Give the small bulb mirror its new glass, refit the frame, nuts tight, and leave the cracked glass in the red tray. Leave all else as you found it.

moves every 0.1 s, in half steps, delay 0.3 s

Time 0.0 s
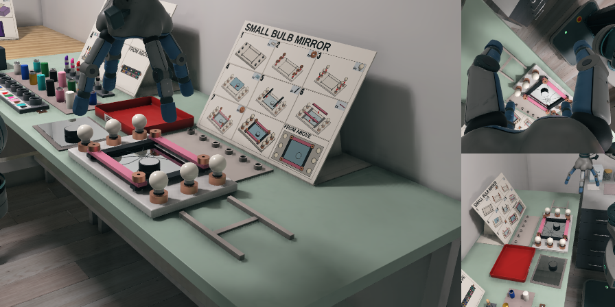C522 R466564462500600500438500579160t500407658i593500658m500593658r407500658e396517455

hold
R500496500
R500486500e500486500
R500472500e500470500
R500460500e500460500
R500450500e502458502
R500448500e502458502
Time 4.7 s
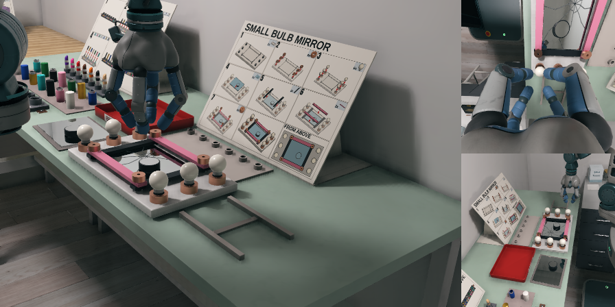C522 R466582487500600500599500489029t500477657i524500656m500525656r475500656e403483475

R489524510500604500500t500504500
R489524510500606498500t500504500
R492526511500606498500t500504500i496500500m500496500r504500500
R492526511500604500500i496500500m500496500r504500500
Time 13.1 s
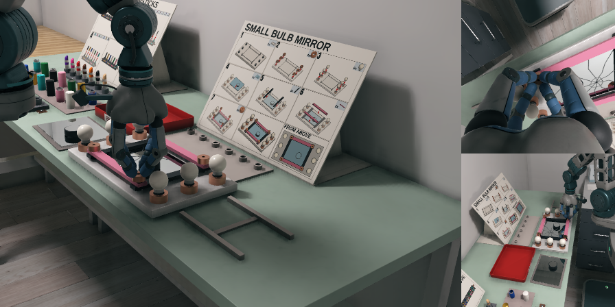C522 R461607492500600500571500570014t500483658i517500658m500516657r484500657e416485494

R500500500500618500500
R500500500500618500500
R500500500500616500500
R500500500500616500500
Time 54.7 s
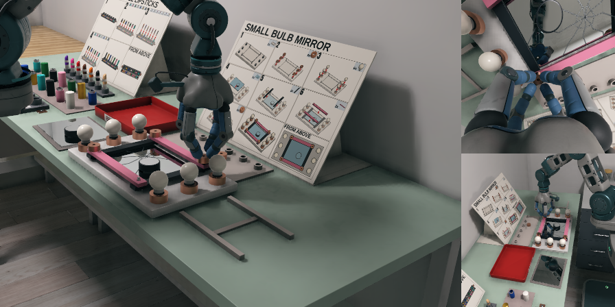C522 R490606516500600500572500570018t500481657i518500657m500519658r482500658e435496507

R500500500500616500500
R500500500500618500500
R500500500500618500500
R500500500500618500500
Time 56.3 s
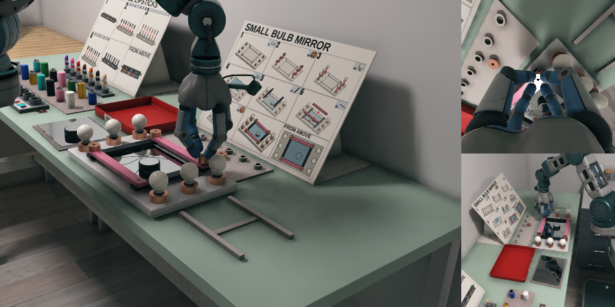C522 R490607516500600500411500454018t500481657i518500657m500519658r482500658e432500513

R500508500500384500500m500499500e504500497
R500508498500380500500t500500501i501500501e502502498
R500508500500380500500
R500508500500380500500
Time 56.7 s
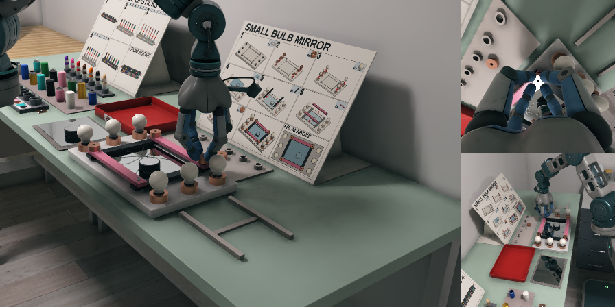C522 R490608517500600500436500423019t500481657i518500657m500519658r482500658e433500512

R500508498500380500500
R500506498500380500500
R500508500500380502500t500501500
R500508500500380502500r500500499
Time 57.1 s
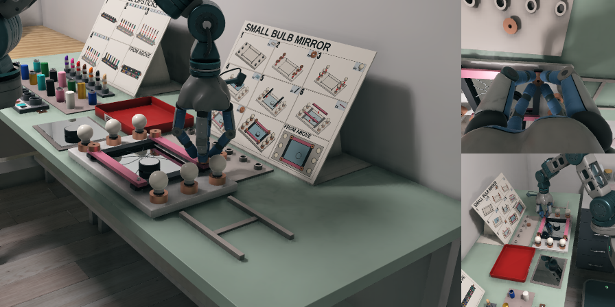C522 R490608517501600500518500402019t500481658i519500658m500519658r482500658e433499511

R500508500500380500500i499500500
R500508500500380500500t500501499
R500506500500380500500
R500506500500378500500i499500499
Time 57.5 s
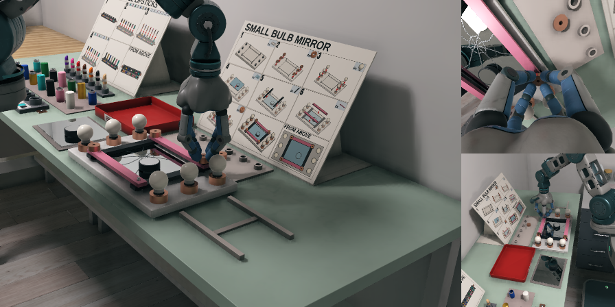C522 R490608516500600501587500451018t500481658i519500658m500519658r481500657e434498509

R500506500498378500500
R500506500498380500500m500498499
R500506500500380502500r501500501
R500506498500380502500
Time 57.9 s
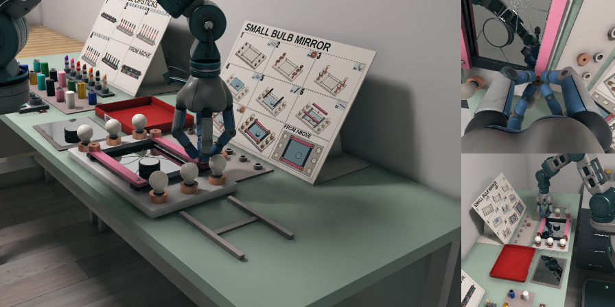C522 R490608516500600501593499536019t500481657i519500658m500519658r481500657e436497508

R500506498500380500500
R500506500500380500500m500498500
R500506500500380500500i498500500
R500506500500380500500
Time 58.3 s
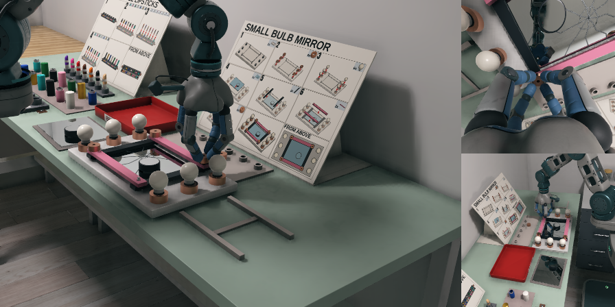C522 R490608516500600500533500595018t500481657i519500657m500519657r481500658e437496505

R500506500500380500500e505500495
R500506498498380500500t500502500
R500506500498380500500m500498499
R500506498500388500500i498500499
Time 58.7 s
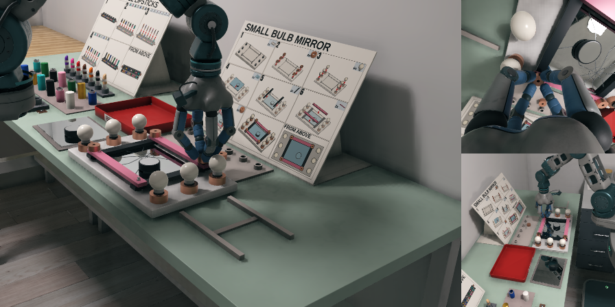C522 R490608517500600500448500586018t500481657i519500658m500519658r481500658e438495503

R500508498500428500500
R500508500500472500500t500501499i497500499r501500499
hold
Rm500497499
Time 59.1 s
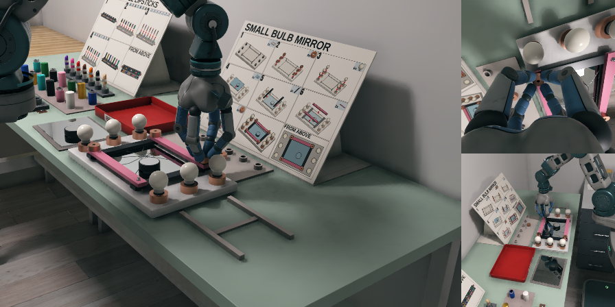C522 R490608516500600500402500522018t500482658i519500658m500519658r481500658e438495501

R500504498
R500496498
R500490500500508500500
R500490500500548500500
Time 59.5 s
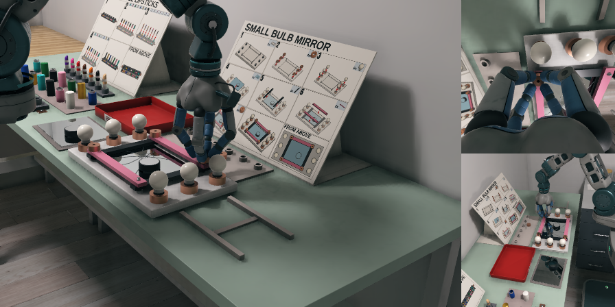C522 R490608516500600500401500516018t500482657i519500658m500519658r481500657e438495501

R500494500500590500500i501500500m500500499
R500500500500612500500t500499500m500501500
R500500500500618500500
R500500500500618500500m500502501
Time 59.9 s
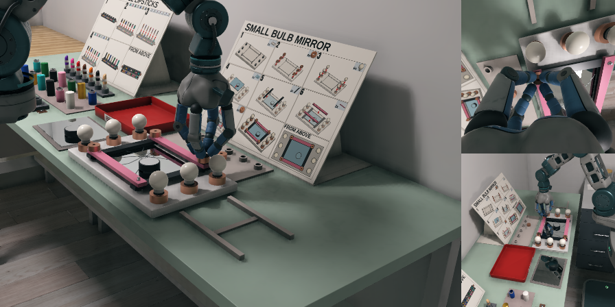C522 R490606516500600500413500549015t500482657i517500657m500516657r482500657e437494502

R500500500500618500500
R500500500500618500500
R500500500500616500500
R500500500500616500500
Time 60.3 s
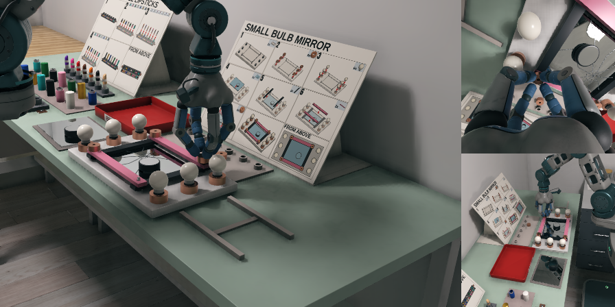C522 R490606516500600500482500598018t500482657i518500657m500518657r482500657e436495504

R500500500500618500500
R500500500500618500500
R500500500500616500500
R500500500500616500500
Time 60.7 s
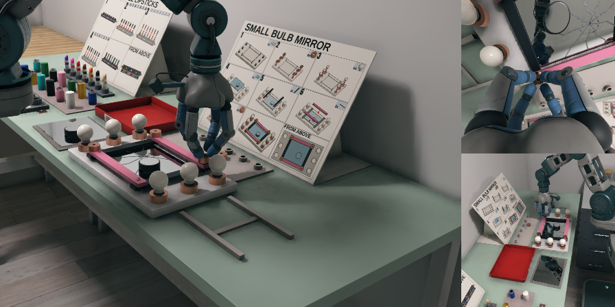C522 R490606516500600500564500577018t500481657i518500657m500518657r482500657e435495506

R500500500500618500500
R500500500500618500500
R500500500500618500500
R500500500500618500500
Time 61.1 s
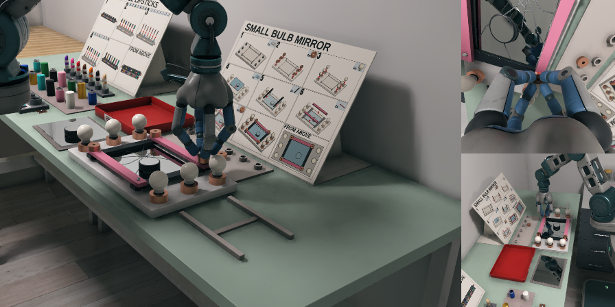C522 R490606516500600500600500501018t500481657i518500657m500518657r482500657e434496508

R500500500500618500500
R500500500500616500500
R500500500500616498500
R500500500500618498500
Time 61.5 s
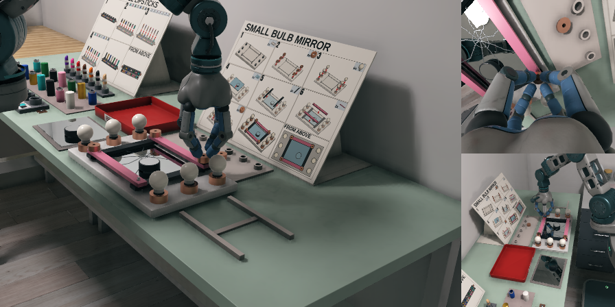C522 R490606516499600500564500423018t500481657i518500657m500519657r482500657e434497510

R498500500500618500500
R500500500500616500500
R500500500500616500500
R500500500500618500500
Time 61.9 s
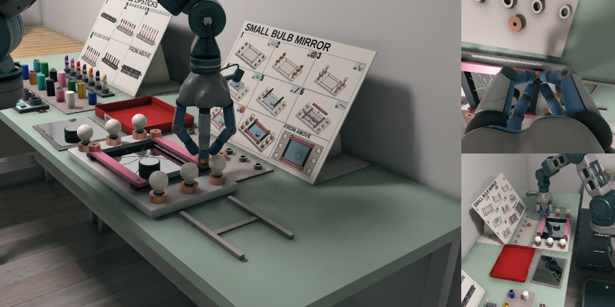C522 R490606517500600500482500402018t500481657i518500657m500519657r482500657e432498511

R500502500500610500500
R500508500500570500500
R500516500500518500500
R500514500500454500500
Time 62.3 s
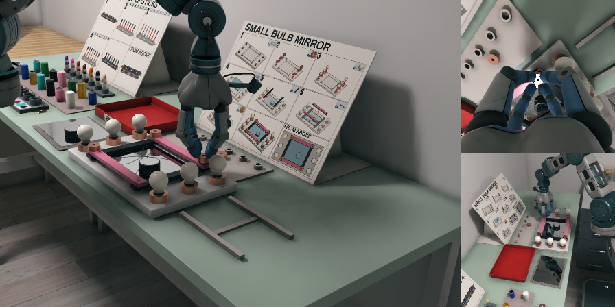C522 R490606516500600500414500448018t500481657i518500657m500519657r482500657e432499512

R500508500500406500500r499500500e504502499
R500506500500384500500t500500501r499500501e502502500
R500506500500380500500i501500501
R500506500500380500500r500500501
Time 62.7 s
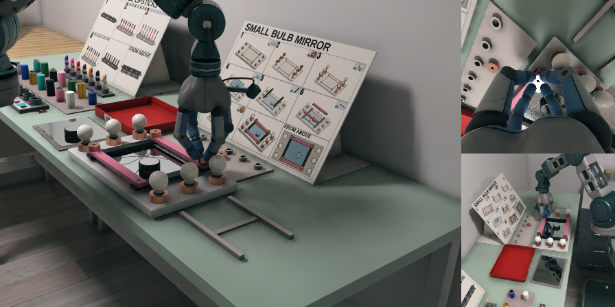C522 R490608516500600500428500430018t500482657i518500657m500519657r482500657e432500512

R500506498500380500500m500499500
R500508500500380500500
R500508500500380500500
R500508500500380500500
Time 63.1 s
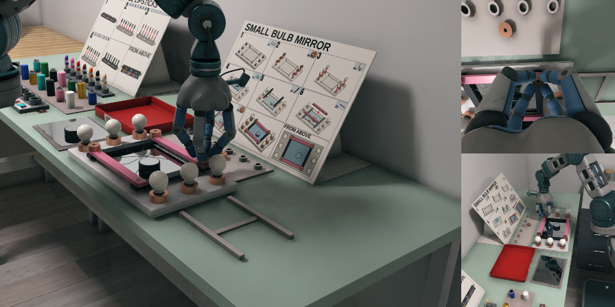C522 R490608516500600500507500400018t500481658i518500658m500519657r482500657e433499512

R500508500500380500500
R500508498500380502500
R500508498498380502500
R500508500500380500500
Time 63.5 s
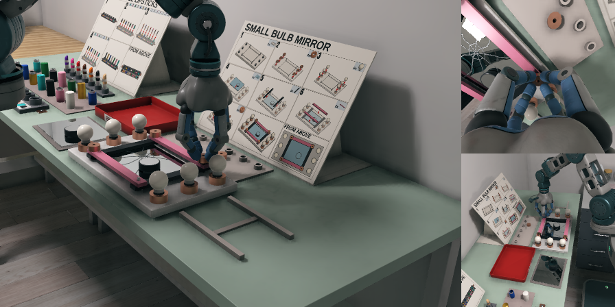C522 R490608517501600501581500442018t500481658i518500658m500519657r482500658e434498510

R500506500500380500500t500500499
R500508500500380500500
R500508500500380500500m500499500
R500506498500380500500t500501500
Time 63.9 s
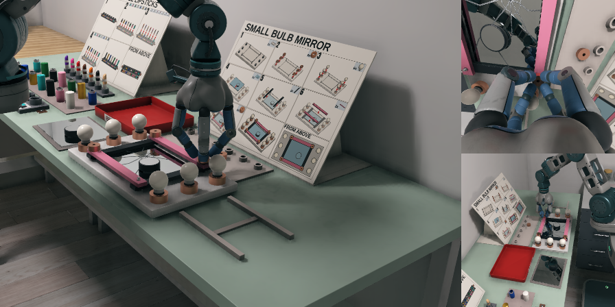C522 R490608516500600500597500525018t500481658i519500658m500519658r482500658e435497508

R500506500498380500500
R500506500498380500500
R500508500500380502500
R500508498500380502500
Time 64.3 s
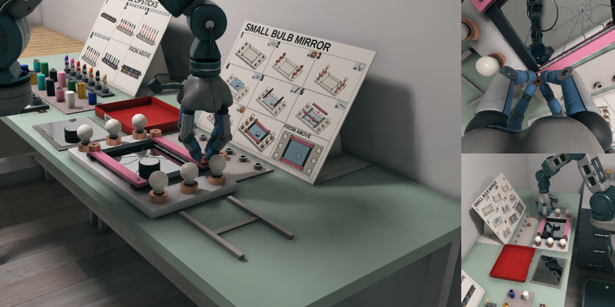C522 R490608516500600500543500590018t500481657i519500658m500519658r482500658e436496506

R500506498500380500500
R500506500500380500500i499500499
R500506500500380500500t500501500e503502495
R500506500500380500500
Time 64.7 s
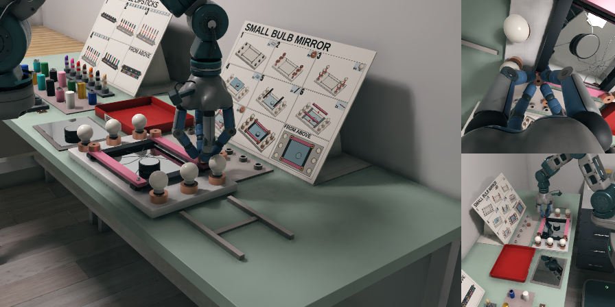C522 R490608516500600500458500591018t500481657i519500658m500519658r482500658e438495503

R500506500500388500500
R500508498500428500500
hold
Rm500498499
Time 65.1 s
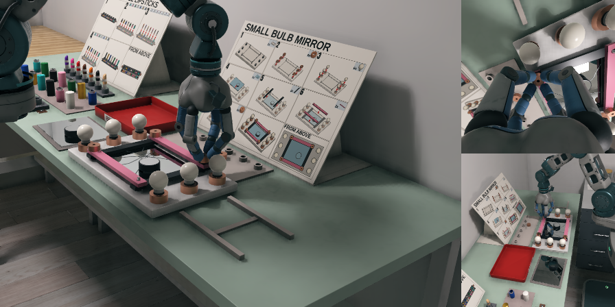C522 R490608517500600500404500528018t500482658i519500657m500519658r482500658e438495502

R500506498500498500500
Ri498500500r500500499
hold
hold
R500498500r501500500
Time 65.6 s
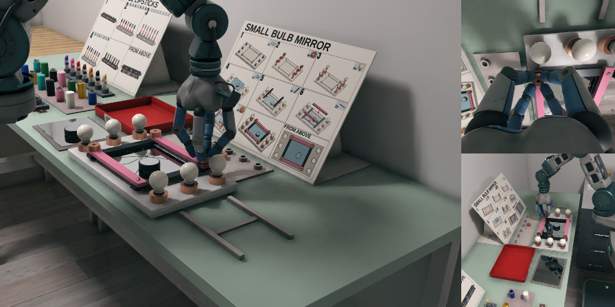C522 R490608516500600500401500517018t500482658i519500657m500519658r481500657e438495501

R500488500498506500500m500497499
R500490500500548500500
R498496500500592500500i500500501m500499500
R498500500500612500500t500499500i501500500m500501500
R500500500500616500500m500502501
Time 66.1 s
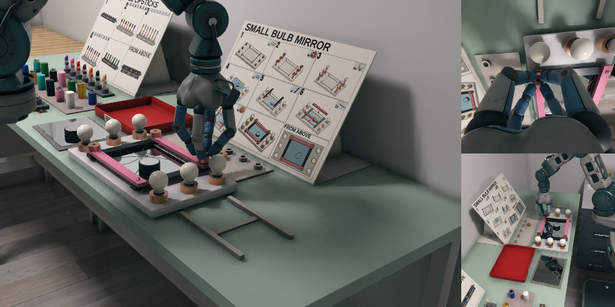C522 R490606516500600500405500531016t500482657i517500657m500517657r482500657e437494501

R500500500500618500500
R500500500500618502500
R500500500500618500500
R502500500500618500500
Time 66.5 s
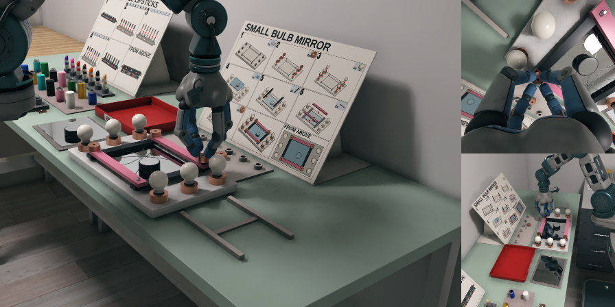C522 R490606516500600500461500592018t500481657i518500657m500518657r482500657e436495504

R500500500500618500500
R500500500500616500500
R500500500500616500500
R500500500500618500500
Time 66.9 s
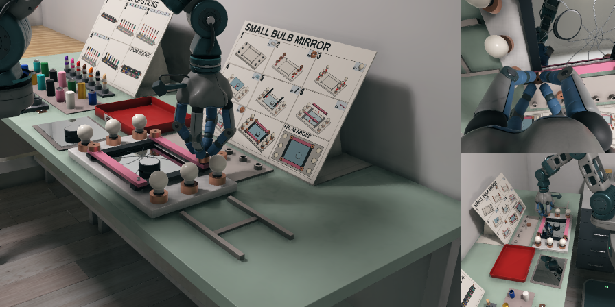C522 R490606516500600500546500589018t500481657i518500657m500518658r482500657e435495506

R500500500500618500500
R500500500500616500500
R500500500500616500500
R500500500500618500500
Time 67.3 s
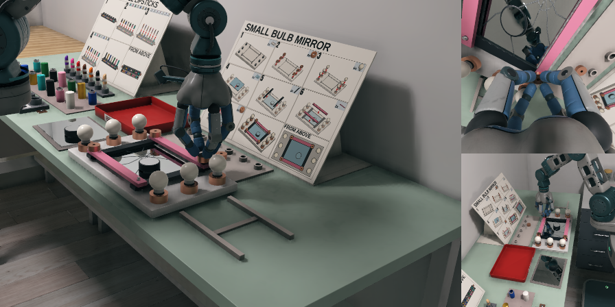C522 R490606516500600500598500522018t500481657i518500657m500518658r482500657e434496508

R500500500500618500500
R500500500500618500500
R500500500500618500500
R500500500500616500500
